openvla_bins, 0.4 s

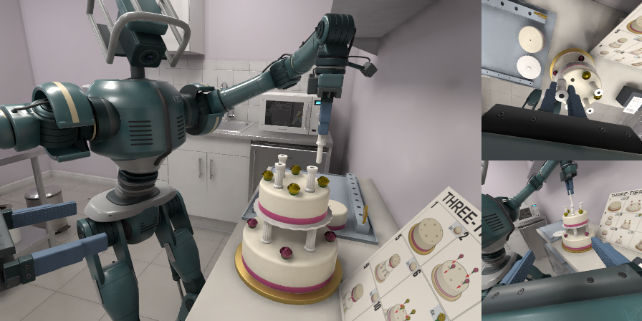R -218 87 359, 68 -11 72, 72 23 -65, 110. L 193 -75 620, -3 95 30, -23 29 -93, 21. Base. Camera 438, 4 -95 -30

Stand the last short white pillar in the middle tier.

128 128 128 128 128 128 255 108 141 108 127 126 128 34 128 128 128
